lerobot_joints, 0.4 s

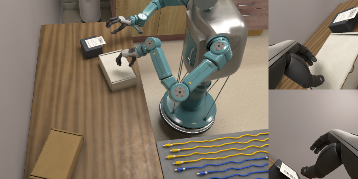R joints 49 53 -56 117 -44 -38 98, 626 -178 928, 84 25 -47, 45 14 88, 51, tips 15 14 124, 21 80 125, 4 79 125. L joints 72 32 -52 118 33 -92 51, 572 111 911, 17 -3 -99, -97 18 -17, 40, tips 15 -19 124, 21 -75 125, 4 -75 126. Torso joints 189. Base. Camera 732 1086 1940, -14 -60 -79, -99 15 6
{"right_j1.pos": 49.4, "right_j2.pos": 53.0, "right_j3.pos": -55.7, "right_j4.pos": 117.4, "right_j5.pos": -43.7, "right_j6.pos": -37.7, "right_j7.pos": 97.9, "right_grip.pos": 53, "right_thumb_x.pos": 15.3, "right_thumb_y.pos": 13.8, "right_thumb_z.pos": 124.5, "right_index_x.pos": 21.0, "right_index_y.pos": 79.6, "right_index_z.pos": 125.2, "right_middle_x.pos": 4.2, "right_middle_y.pos": 79.4, "right_middle_z.pos": 125.1, "left_j1.pos": 72.2, "left_j2.pos": 32.1, "left_j3.pos": -52.4, "left_j4.pos": 118.4, "left_j5.pos": 33.2, "left_j6.pos": -91.6, "left_j7.pos": 51.5, "left_grip.pos": 42, "left_thumb_x.pos": 15.3, "left_thumb_y.pos": -19.3, "left_thumb_z.pos": 124.0, "left_index_x.pos": 20.8, "left_index_y.pos": -74.5, "left_index_z.pos": 125.0, "left_middle_x.pos": 4.3, "left_middle_y.pos": -74.7, "left_middle_z.pos": 125.5, "t1.pos": 189.0, "forward.pos": 0.0, "left.pos": 0.0, "turn_left.pos": 0.0}

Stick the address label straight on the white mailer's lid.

{"right_j1.pos": 46.6, "right_j2.pos": 50.5, "right_j3.pos": -54.6, "right_j4.pos": 113.4, "right_j5.pos": -49.4, "right_j6.pos": -35.6, "right_j7.pos": 101.1, "right_grip.pos": 47, "right_thumb_x.pos": 15.3, "right_thumb_y.pos": 17.9, "right_thumb_z.pos": 124.5, "right_index_x.pos": 21.1, "right_index_y.pos": 75.6, "right_index_z.pos": 125.2, "right_middle_x.pos": 4.2, "right_middle_y.pos": 75.4, "right_middle_z.pos": 125.1, "left_j1.pos": 72.2, "left_j2.pos": 32.1, "left_j3.pos": -52.4, "left_j4.pos": 118.3, "left_j5.pos": 33.3, "left_j6.pos": -91.6, "left_j7.pos": 51.4, "left_grip.pos": 42, "left_thumb_x.pos": 15.4, "left_thumb_y.pos": -19.2, "left_thumb_z.pos": 123.9, "left_index_x.pos": 20.8, "left_index_y.pos": -74.7, "left_index_z.pos": 125.0, "left_middle_x.pos": 4.3, "left_middle_y.pos": -74.6, "left_middle_z.pos": 125.6, "t1.pos": 188.9, "forward.pos": 0.0, "left.pos": 0.0, "turn_left.pos": 0.0}
